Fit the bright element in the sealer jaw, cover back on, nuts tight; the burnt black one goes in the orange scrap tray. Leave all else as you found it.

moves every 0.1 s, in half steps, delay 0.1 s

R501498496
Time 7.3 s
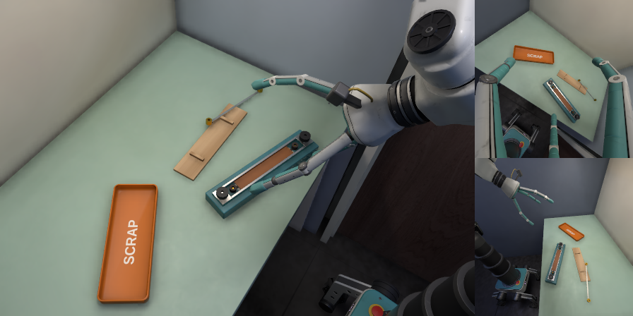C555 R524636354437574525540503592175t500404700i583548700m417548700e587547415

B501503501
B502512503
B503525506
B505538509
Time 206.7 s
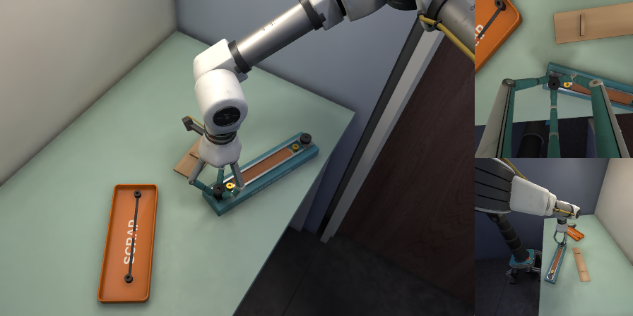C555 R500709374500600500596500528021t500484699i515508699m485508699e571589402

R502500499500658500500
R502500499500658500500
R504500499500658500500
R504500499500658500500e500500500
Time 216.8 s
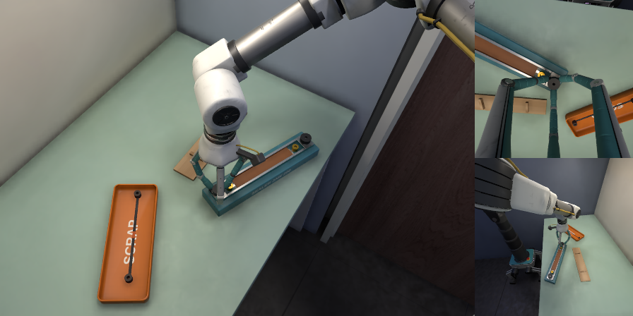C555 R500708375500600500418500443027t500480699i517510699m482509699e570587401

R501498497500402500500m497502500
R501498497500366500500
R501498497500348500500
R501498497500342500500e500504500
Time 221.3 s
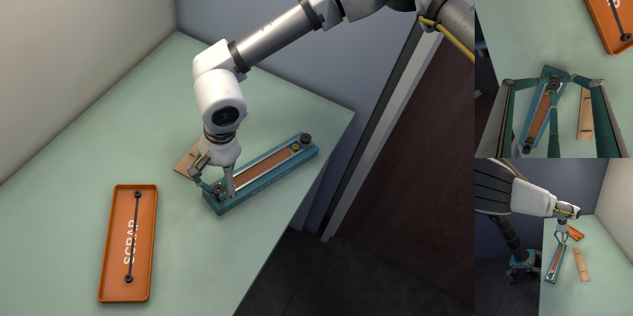C555 R500709375501600500465500593021t500483699i515509699m485508699e570589401

R501498497501662502500
R501498497500660500500
R501498497500660500500
R501498497500660500500e500500500
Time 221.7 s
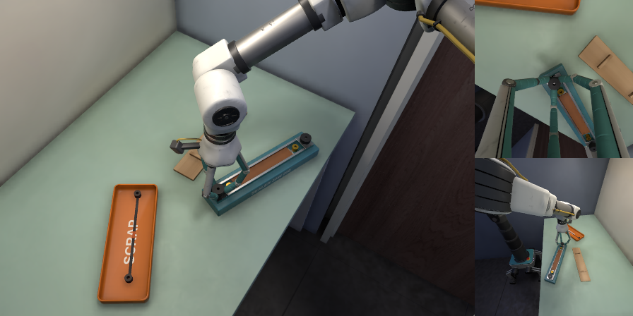C555 R500709375500600500549500587021t500484699i515509699m486508699e571589402

R501496497502662499500t500514495i482490492m518490493
R501496497502662499500t500516494i480489491m520489492
R501498497500662500500
R501498497500660500500e500500500
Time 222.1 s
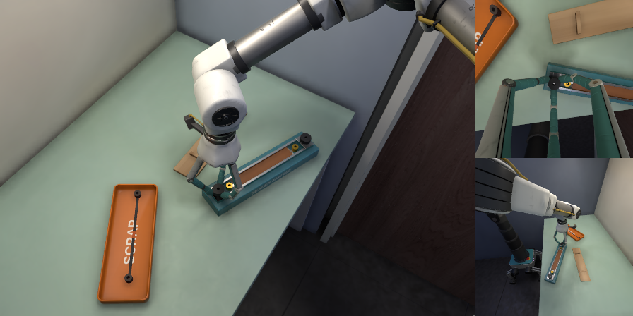C555 R499709375500600500598500520021t500483699i515508699m486508699e570589401

R501496497500660500500t500515495
R501496497500660500500
R501496497500662500500e500498500
R503496497500662500500
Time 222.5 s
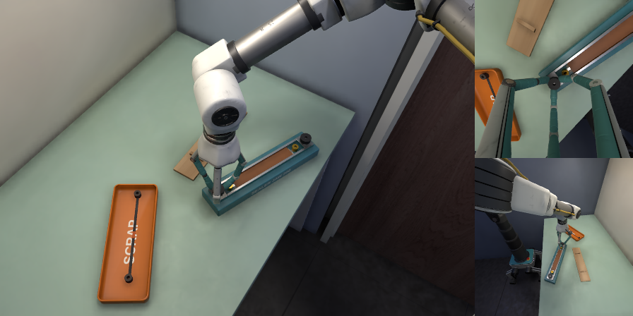C555 R499709375500600500579500438021t500483699i515508699m486508699e570588401

R503496497500662500500
R503498497500662500500
R501498497500662500500e500498500
R501498496499658498500
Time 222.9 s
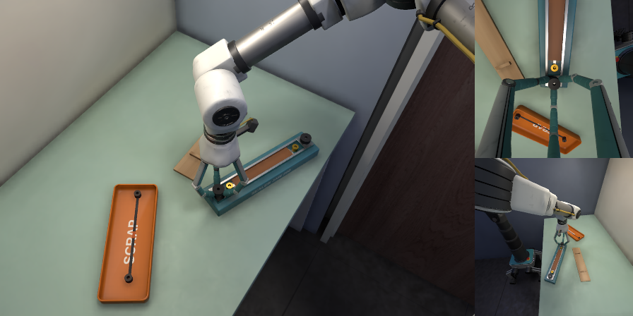C555 R499709375500600500504500400021t500483699i515509699m486508699e570588401

R501496496499646498500
R501496496500626500500
R501496496500588500500
R501496496500550500500t500510497i486492495m513493495
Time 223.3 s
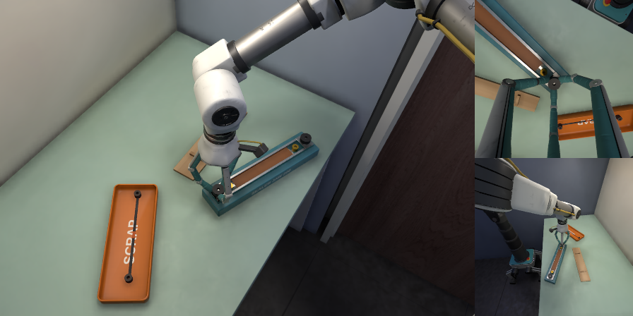C555 R500709375500600500431500428021t500483699i515509699m486508699e570588401

hold
Rt500512497i484491494m516492495
Rt500511497i486492495m514493495
Ri485491495m515492495
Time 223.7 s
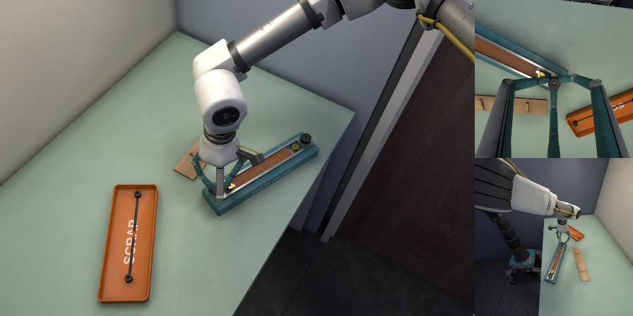C555 R500709375500600500417500444022t500483699i515508699m485508699e570588401

Rt500510497i488493496m512494496
Rt500503499i496498499m504498499
Rt500499500i500501500m499500500
R501496496500498500500t500499500i501501500m499501500
R501496497500496500500t500499500i502501500m499501500
R501496497500494500500t500498500m498501500
R501496497500486500500t500495500i504503500m495503500
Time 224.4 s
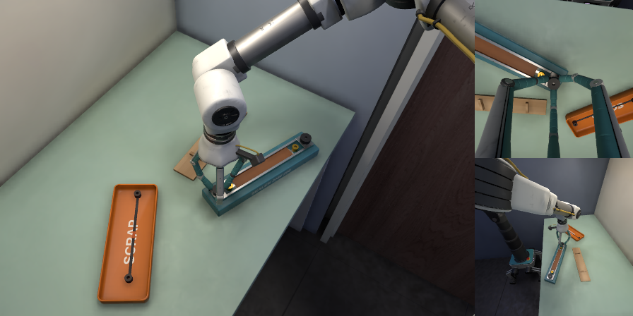C555 R500709375500600500418500443027t500480699i517509699m483509700e570588401

R501496497500448500500t500495500e500498500
R501498497500402500500i503502500
R499498498500366500500m499501500
R499498498501348502500
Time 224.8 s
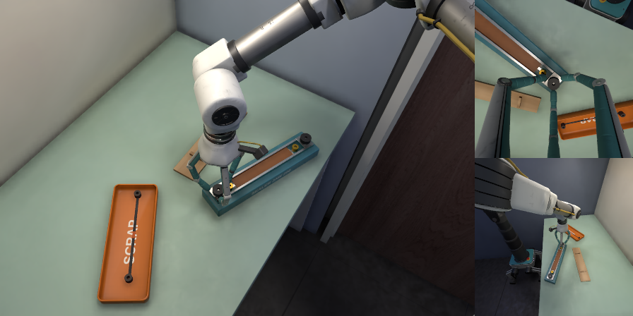C555 R500709374500600500439500421037t500475699i521512699m478512700e570588401

R501496497501342502500e507504502
R501498497501340502500
R501498497502338499500
R501498497502338499500e503502501
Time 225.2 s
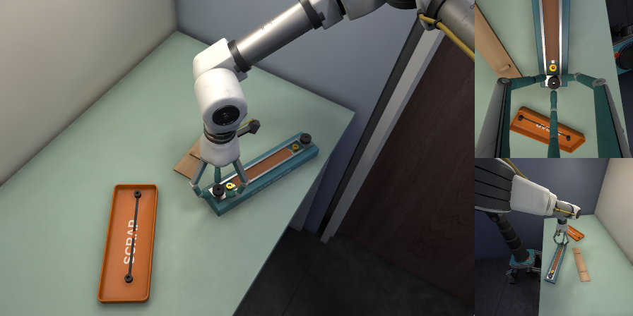C555 R500709374500600500518500402037t500475699i521512699m478512700e570588401

R499498498500338500500
R499496498500338500500
R501496497500338500500e503502501
R501496497500336500500
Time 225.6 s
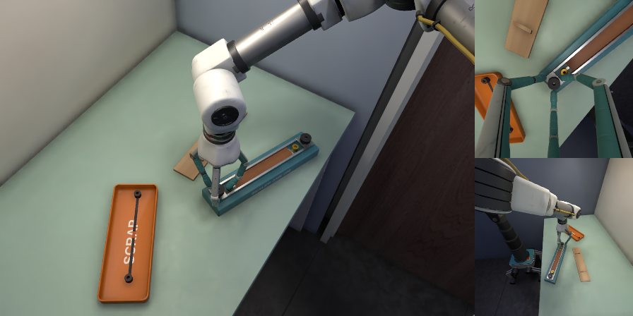C555 R500709375500600500587500451037t500475699i521512699m478512700e570589401

R501498497500336500500
R501498497500336500500e507502502
R501498497500338500500
R501498497500338500500
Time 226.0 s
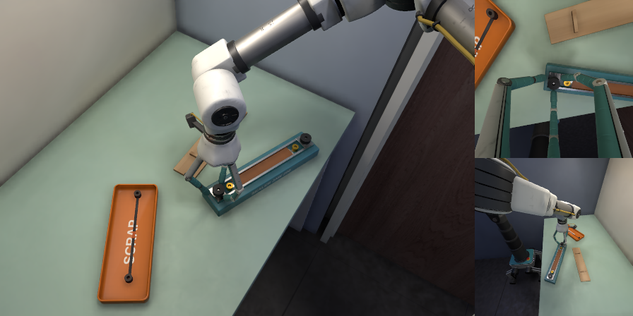C555 R500709375500600500593500536037t500475699i521512699m478512700e570589401

R501498497500338500500e507504502
R499498498500338500500
R499496498500338500500
R501498497500338500500e503500501
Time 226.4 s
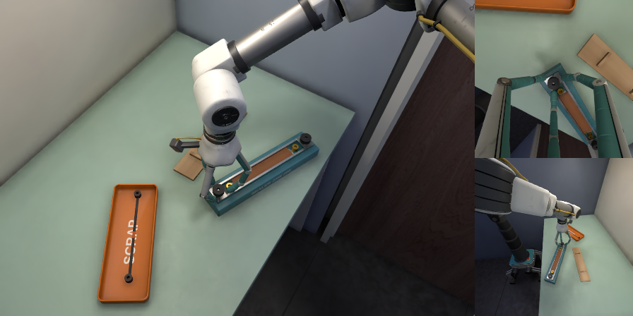C555 R500709375500600500533500595037t500475699i521512699m478512700e571589402

R501498497500338500500
R501498497500338500500
R501496496500338500500
R501496496500340500500e500502500
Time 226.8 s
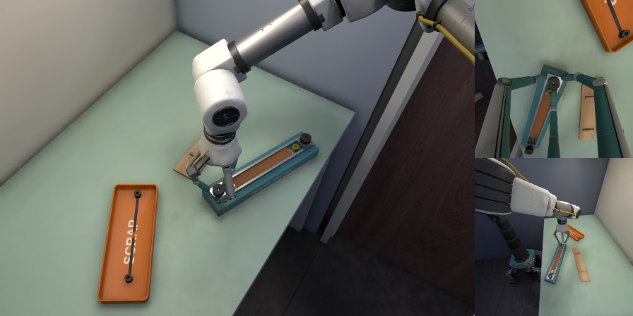C555 R500709375500600500449500586037t500475699i521512699m478512700e571589402

R501498497500352500500
R499498498500370500500
R499498498500410500500
hold
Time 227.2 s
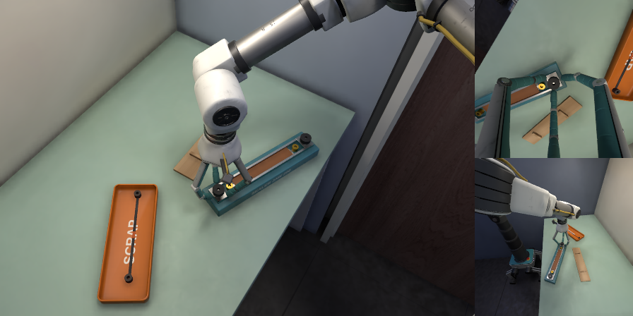C555 R500709375500600500403500525037t500475699i521512699m478512700e571589402

hold
hold
hold
hold
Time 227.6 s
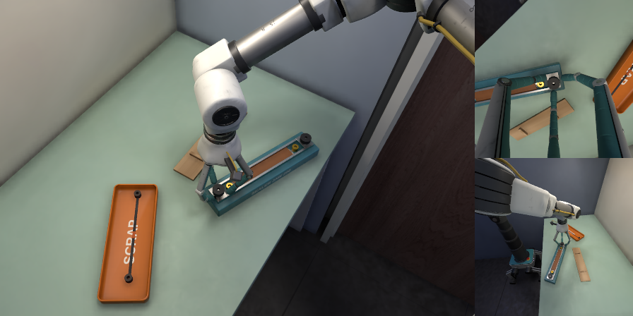C555 R499709375500600500401500511037t500475699i521512699m478512700e571590402

Rt500502500i498499500m503499500
R501498497500502500500t500504500i496498500m505498500
R501498497500506500500t500504500
R503498497500508500500t500504500i496498500m504497500
R501498496500512500500t500504500i496498500m504497500
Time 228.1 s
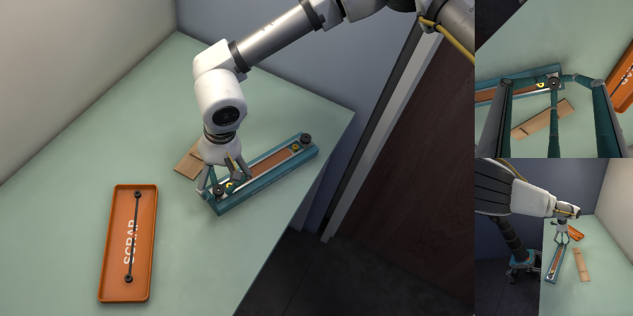C555 R500709375500600500401500512028t500479699i518510699m483510700e571590402

R501498496500522500500t500504500i496498500m504497500
R501498496500558500500t500500501i499500500m501499500
R501498497500602500500t500506498i492496497m509495497e497500499
R501498497500634500500t500512495i485491494m517490493
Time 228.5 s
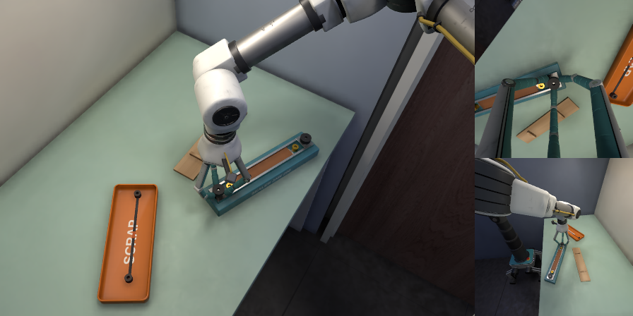C555 R500709375500600500405500530025t500481700i516509700m484509700e571590402

R501498497500652500500t500517493i479488491m522487490
R501498496500658500500t500513496i483490494m518489493
R501496496500660500500t500510497i485492494m515491494e500500500
R499496496500660500500t500512496i483491493m517490493
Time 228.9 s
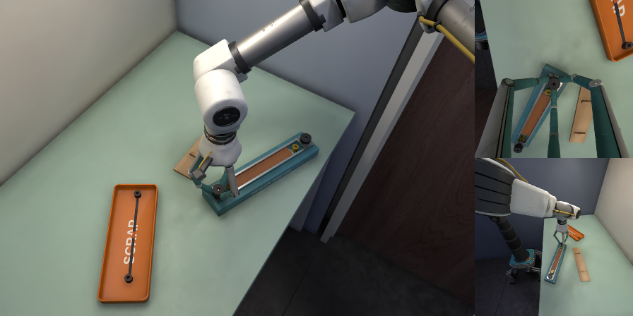C555 R500709375500600500455500589022t500483698i515508699m486508699e571590402

R499496496500660500500t500514495i480489492m519488492
R499496498500662500500m520488492e500500500
R499496498500662500500
R499496498500662500500
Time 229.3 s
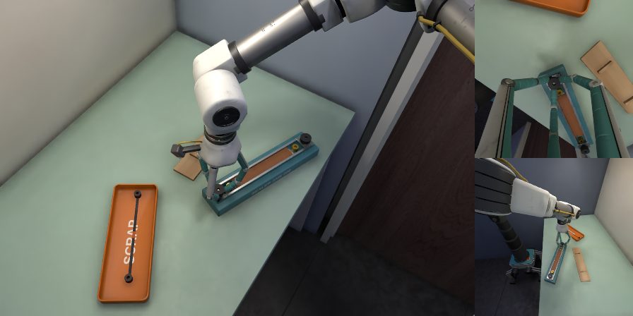C555 R500709375500600500539500592021t500483698i515509699m486508699e571589402

R499496498500660500500e500500500
R499496498500660500500
R501496497502660499500
R501498497502662499500e500498500
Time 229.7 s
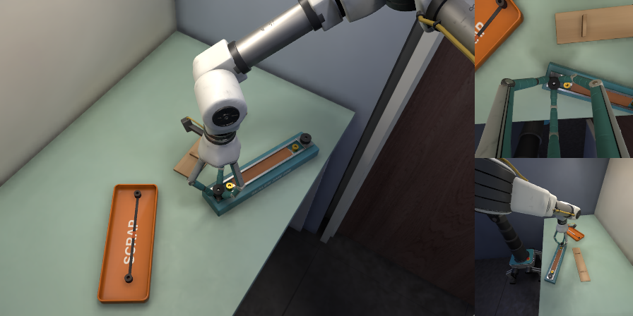C555 R500709374500600500595500530021t500483698i515509699m486508699e570589402

R501498497500662500500
R501496497500662500500
R501496497500662500500e500500500
R501498497500662500500
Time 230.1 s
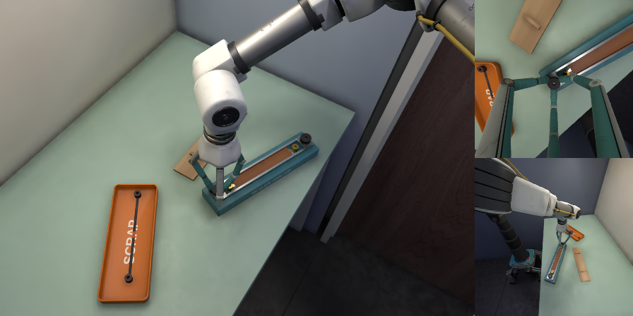C555 R500709374500600500585500447021t500483698i515508699m486508699e570589401

R501498497500660500500
R501498497500660500500e500498500
R501498497500660500500
R501496497500662500500
